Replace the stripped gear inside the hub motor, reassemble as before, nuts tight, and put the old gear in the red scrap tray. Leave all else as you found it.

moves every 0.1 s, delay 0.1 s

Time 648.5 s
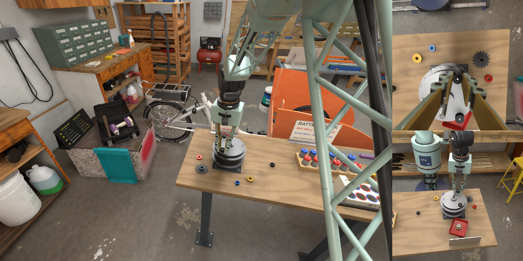C537 R535644404500600500412500547023e544476320

R500502501500542500500
R500502501500541500500
R500502501500540500500
R500502501500541500500
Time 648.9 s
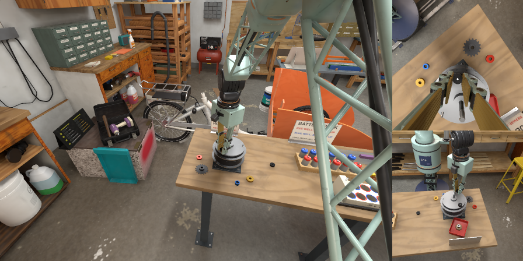C537 R535644404500600500454500589023e544477320

R500502501500542500500
R500502501500542500500
R500502501500542500500
R500502501500542500500
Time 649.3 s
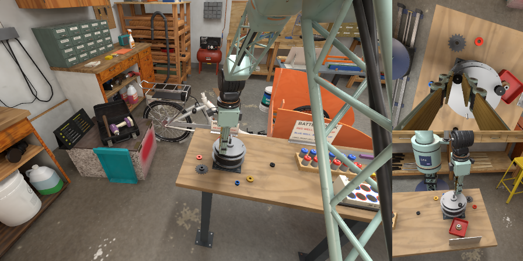C537 R535644404500600500515500599023e544477320

R500502501500542500500
R500502501500542500500
R500502501501542500500
R500502501501542500500
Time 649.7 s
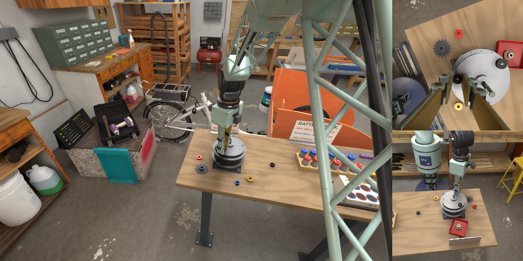C537 R535644404500600500570500572023e544477320

R500502501500542500500
R500502501500542500500
R500502501500542500500
R500502501500542500500
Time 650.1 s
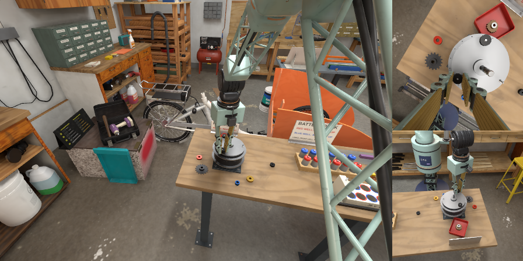C537 R535644404500600500598500517023e544477320

R500502501500542500500
R500502501500542500500
R500502501500542500500
R500502501500543500500
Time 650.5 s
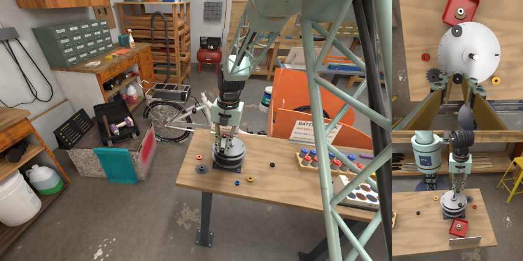C537 R535644404500600500590500456023e544477320

R501502501500542500500
R501502501500542500500
R501502501500542500500
R500502501500542500500
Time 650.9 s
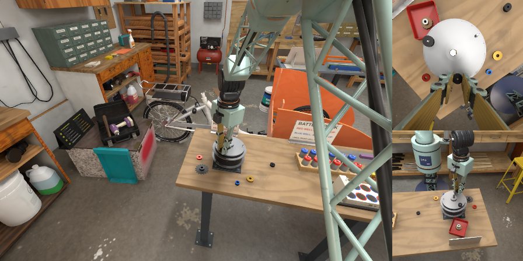C537 R535644404500600500547500412023e544477320

R500502501500542500500
R501502501500542500500
R501502501501542500500
R501501501500542500500
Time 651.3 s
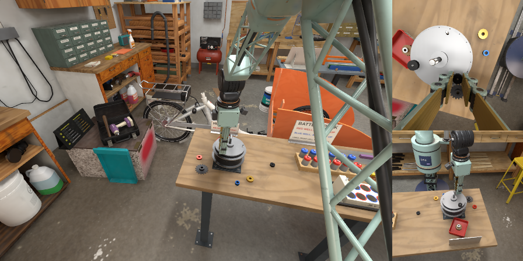C537 R535644404500600500487500401023e544477320

R501501501500542500500
R501501501501542500500
R501501501500542500500
R501501501500537500500
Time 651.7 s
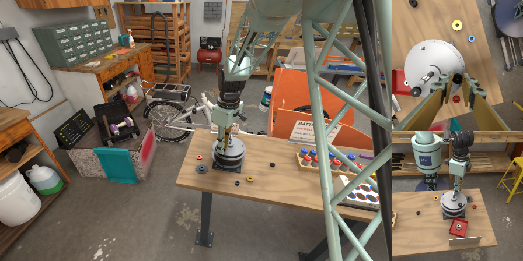C537 R535644404500600500431500427023e544477320

R500501501500522500500
hold
hold
R501501500500500500512
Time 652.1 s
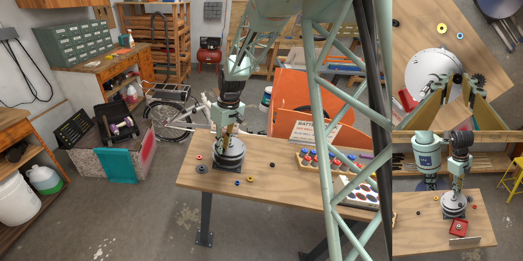C537 R535644404500600500414500449023e544477320

hold
hold
hold
R499500500500499500500
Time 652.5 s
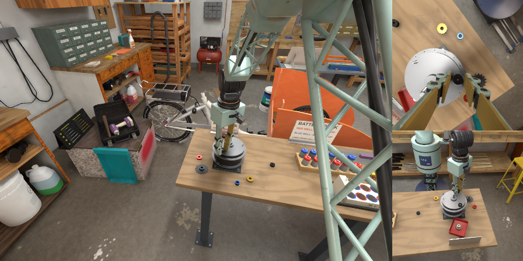C537 R535644404500600500414500449035e545477320

R500500501500488500500
R500500501500472500500
R500499500500462500500
R500500500500459500500
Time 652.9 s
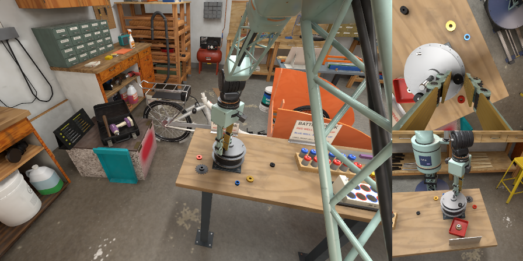C537 R535644404500600500431499427035e545477320

R500500500501459500500
R500500500500459500500
R500499499500460500500
R500500500500460500500
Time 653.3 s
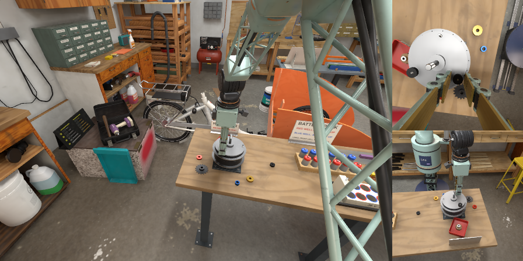C537 R535644404500600500487500401035e544477320

R500500500500460500500
R500500500500460500500
R500500500500459500500
R500500500500459500500
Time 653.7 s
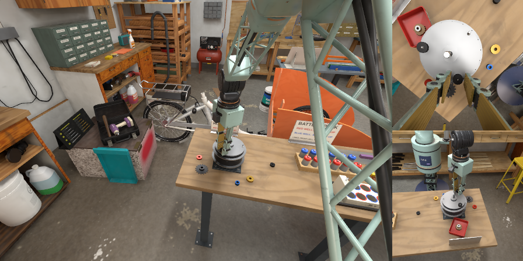C537 R535644404500600500546500411035e544477320

R500500500500460500500
R500500500500460500500
R500499500500460500500
R500500500500460500500
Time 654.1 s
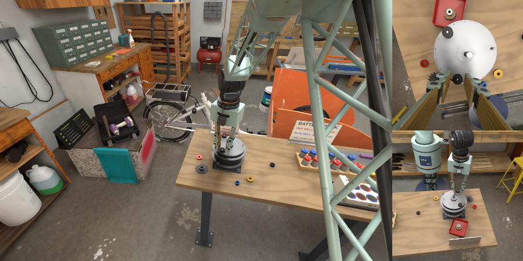C537 R535644404500600500589500453035e544477320

R500500500500459500500
R500500500500460500500
R500500500500460500500
R500500500500460500500
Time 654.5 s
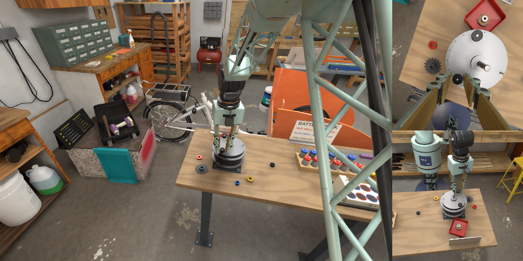C537 R535644404500600500599500513035e544477320

R500500500500459500500
R500500500500459500500
R500500500500460500500
R500500500500460500500
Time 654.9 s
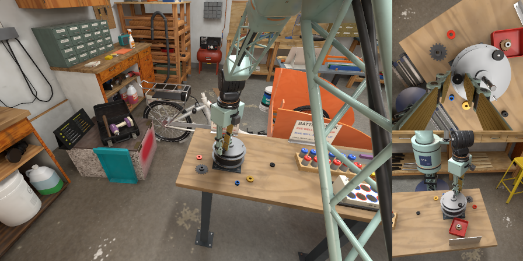C537 R535644404500600500573500568035e544477320

R500500500500460500500
R500500500501460500500
R500499500501460500500
R500499500500460500500
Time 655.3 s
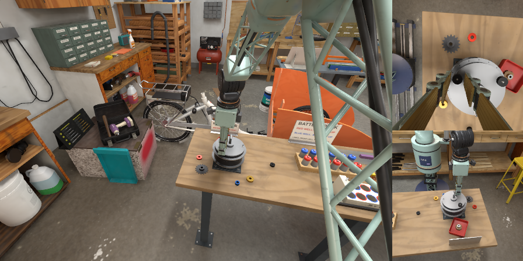C537 R535644404500600500522500598035e544477320

R500500500500460500500
R500501500500460500500
R500500499500461500500
R500500500500475500500
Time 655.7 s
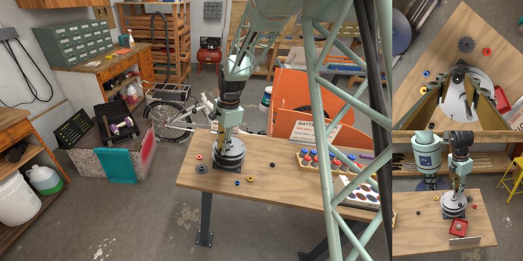C537 R535644404500600500455500590035e544476320

R500500500500491500500
hold
R500500500500500500465
hold
hold
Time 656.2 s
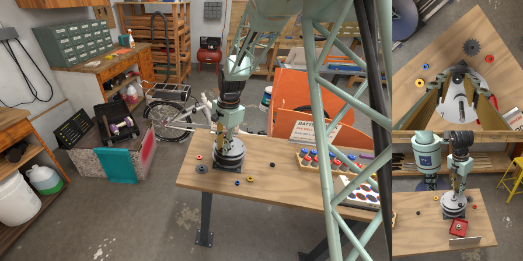C537 R535644404500600500448500585035e544476320

hold
hold
hold
R500500500500502500500
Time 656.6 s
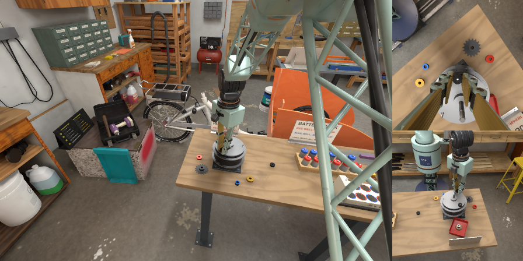C537 R535644404500600500448500585023e544476320

R500500500500516500500
R500500500500531500500
R500500500500539500500
R500500500500541500500
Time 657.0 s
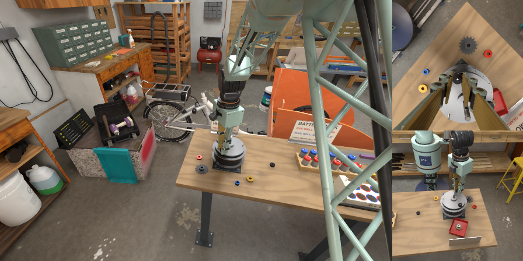C537 R535644404500600500469500595023e544476320

R500500500500541500500
R500500500500540500500
R500500500500540500500
R500500500500540500500
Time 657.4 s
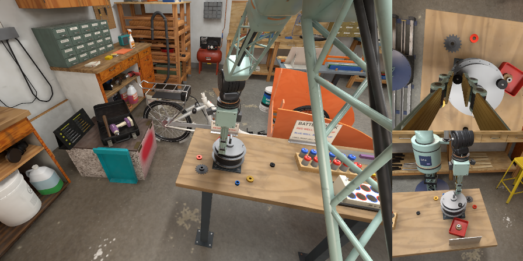C537 R535644404500600500530500595023e544476320

R500500500500540500500
R500500500500540500500
R500500500500540500500
R500500500500541501500
